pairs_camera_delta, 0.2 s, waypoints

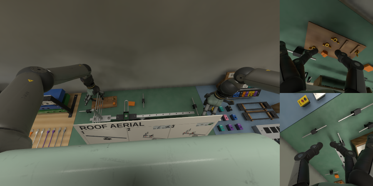R 450 90 718, 0 52 85, -32 81 -49, 18, tips 0 -19 145, 23 102 129, 0 17 147, -23 101 131. L -351 48 884, 5 65 76, 90 -36 25, 45, tips 0 33 145, 23 -102 129, 0 -30 146, -23 -103 129. Base. Camera 845, 0 -52 -85

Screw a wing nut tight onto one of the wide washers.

R: position x=+0 y=+0 z=+0 grip=+1 thumb thumb_x=+0 thumb_y=+0 thumb_z=+0 index index_x=+0 index_y=+0 index_z=+0 middle middle_x=+0 middle_y=+0 middle_z=+0 ring ring_x=+0 ring_y=+3 ring_z=-3 | L: position x=+0 y=-1 z=+2 rotation rx=+1.4 ry=+7.4 rz=+11.3 grip=+1 thumb thumb_x=+0 thumb_y=+0 thumb_z=+0 index index_x=+0 index_y=+0 index_z=-1 middle middle_x=+0 middle_y=+0 middle_z=+0 ring ring_x=+0 ring_y=+0 ring_z=+0 | base forward=+0 left=+0 turn_left=+0.0
